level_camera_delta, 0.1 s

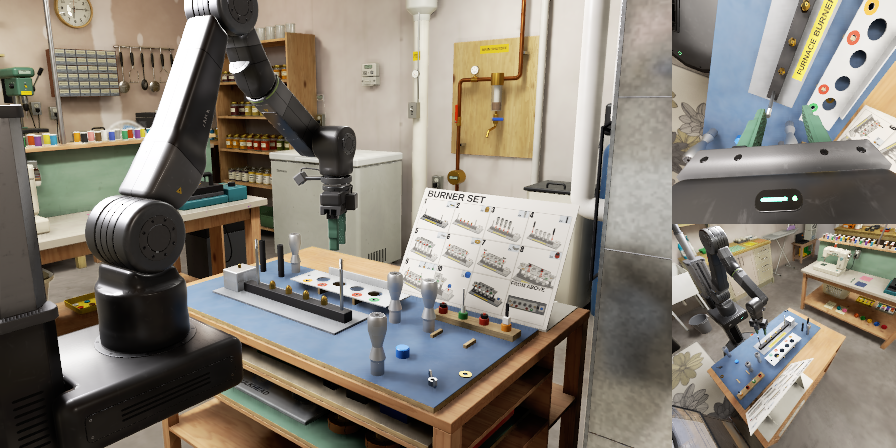R -3 328 1243, 0 100 0, 26 0 97, 48. Base. Camera 524, 0 22 97, 100 2 0

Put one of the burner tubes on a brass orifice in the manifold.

R539486491500501500500 B500500500
